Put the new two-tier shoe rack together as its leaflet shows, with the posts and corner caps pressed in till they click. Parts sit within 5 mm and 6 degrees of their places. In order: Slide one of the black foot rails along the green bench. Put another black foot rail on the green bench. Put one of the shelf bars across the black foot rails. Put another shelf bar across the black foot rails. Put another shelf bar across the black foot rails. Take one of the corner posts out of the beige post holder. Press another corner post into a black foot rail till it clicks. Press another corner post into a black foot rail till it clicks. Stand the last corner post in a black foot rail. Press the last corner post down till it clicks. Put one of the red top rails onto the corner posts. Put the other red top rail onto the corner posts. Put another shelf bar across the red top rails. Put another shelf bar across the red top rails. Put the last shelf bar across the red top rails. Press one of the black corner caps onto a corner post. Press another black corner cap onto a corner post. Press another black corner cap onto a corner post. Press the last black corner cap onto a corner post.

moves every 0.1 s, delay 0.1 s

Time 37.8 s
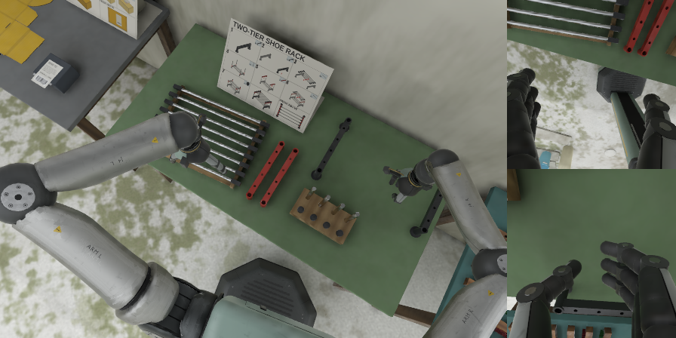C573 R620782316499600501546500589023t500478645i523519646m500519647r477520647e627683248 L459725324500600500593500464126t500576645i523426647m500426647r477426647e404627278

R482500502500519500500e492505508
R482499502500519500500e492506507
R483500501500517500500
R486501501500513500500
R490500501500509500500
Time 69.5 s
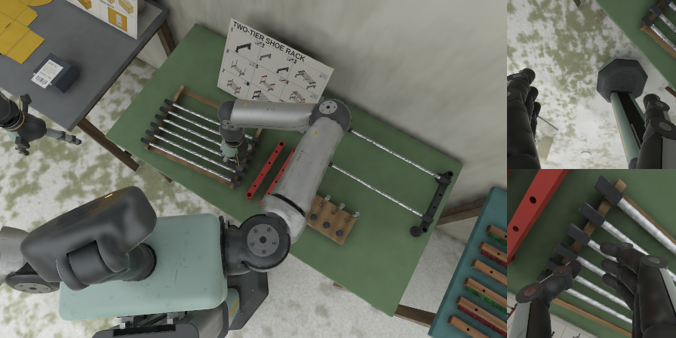C573 R479787351500600499404500472023t500479645i523519646m500519646r477520646e546686337 L347725340500600500600500507126t500576645i523426647m500426647r477426647e318628275

R466503500501482500500
R465504499501481500500
R465504498500481501500
R465504498500481501500
R465505498501481500500
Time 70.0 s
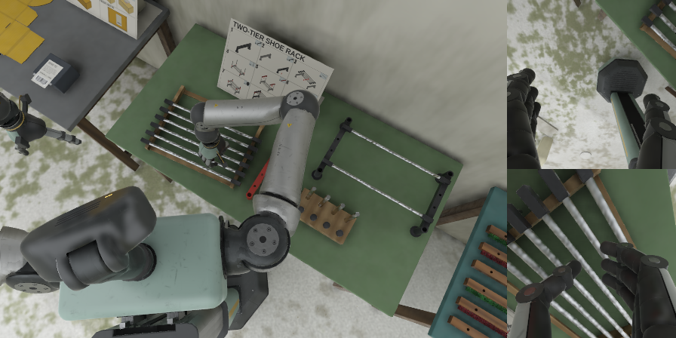C573 R459790351500600500420499440023t500479645i523519646m500519646r477520646e527687345 L347725340500600500600500507126t500576645i523426647m500426647r477426647e318628275

R466505497501482500500
R465505496500482501500e462499505
R466505497500482501500e463500503
R469504498501483500500
R474503497500486500500
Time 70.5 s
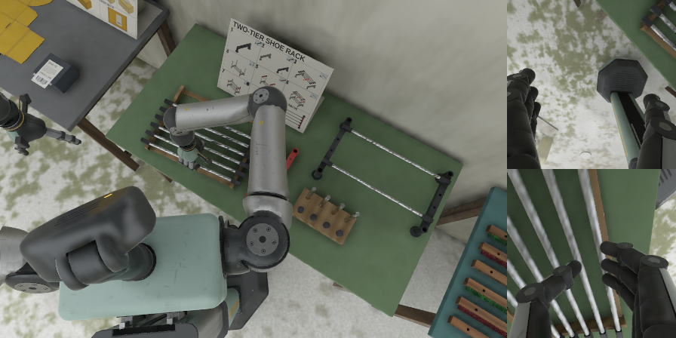C573 R440793351500600500445500416023t500479645i523519646m500519646r477520646e507688348 L347725340500600500600500507126t500576645i523426647m500426647r477426647e318628275

R482502498500490501500
R492501499501494501500
R499500499
R501499499500500500500
hold
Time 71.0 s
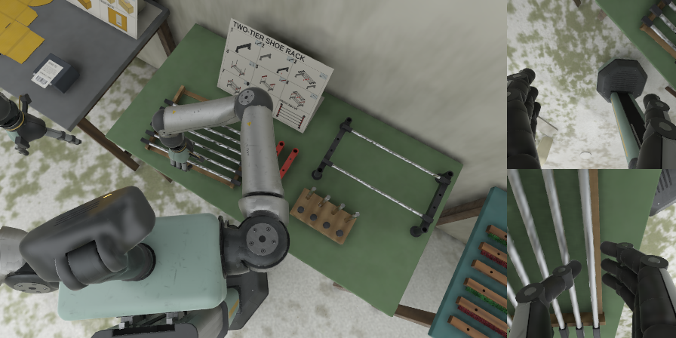C573 R433794350500600501457500410023t500479645i523519646m500519646r477520646e499689348 L347725340500600500600500507126t500576645i523426647m500426647r477426647e318628275

hold
hold
hold
R502499499
R503500499
R503500499
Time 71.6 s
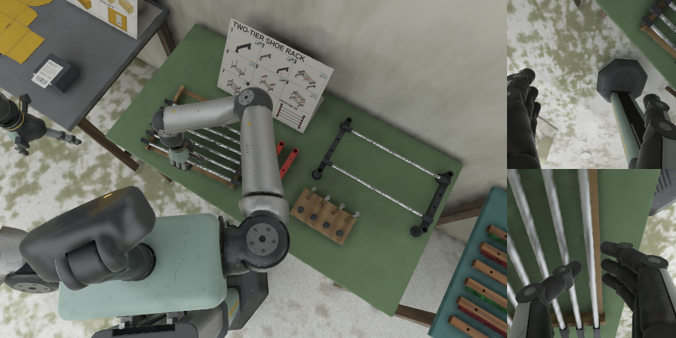C573 R433794350500600500456500410023t500479645i523519646m500519646r477520646e498689348 L347725340500600500600500507126t500576645i523426647m500426647r477426647e318628275

hold
hold
R500506499
R500513498
R501515498
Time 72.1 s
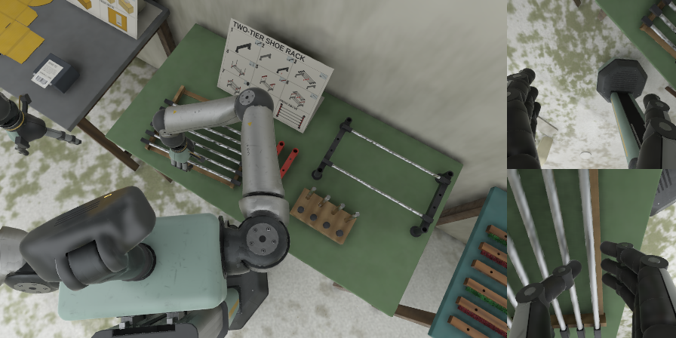C573 R433795350500600500456500410023t500479645i523519646m500519646r477520646e499690348 L347725340500600500600500507126t500576645i523426647m500426647r477426647e318628275

R501513500t500501500i500499500r500499500
R501508499t500505500i500495500m500496500r500495500
R501504499t500508500m500493500r500492500
Rt500504500i500495500m500496500r500496500
Rt500504500i500495500m500496500r500495500
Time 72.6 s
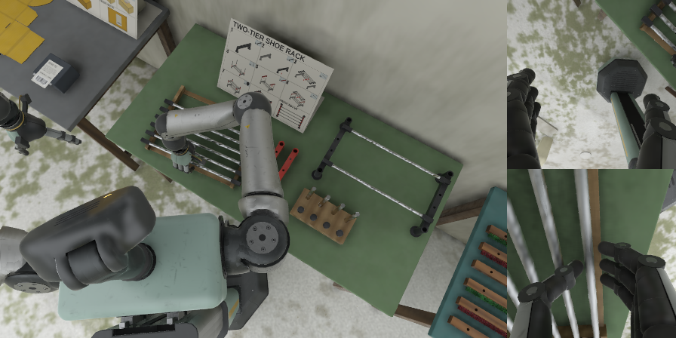C573 R433801350500600500456500410016t500482645i523516647m500516646r477516646e498694347 L347725340500600500600500507126t500576645i523426647m500426647r477426647e318628275

Rt500504500i500496500m500496500r500496500
Rt500502500i500499500m500499500r500499500
Rt500511496i500495498m500496499r500495498
Rt500521489i500489495m500491496r500490495
Rt500524487i500487494m500488495r500487494
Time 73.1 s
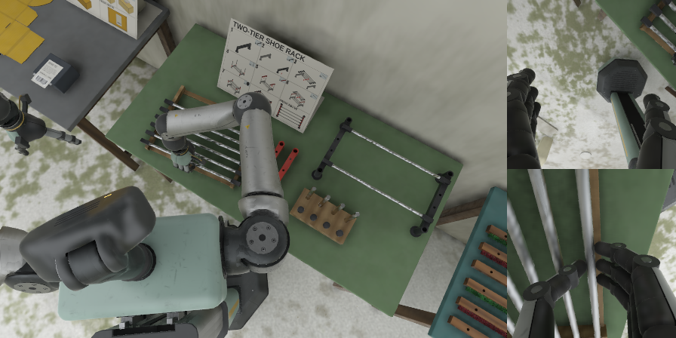C573 R433801350500600500456500410009t500486645i523512647m500513646r477512647e498694347 L347725340500600500600500507126t500576645i523426647m500426647r477426647e318628275

Rt500520489i500488495m500490495r500489495
R501497499t500520490i500487495m500489496r500488495
R501485499
R502472499
R505468500
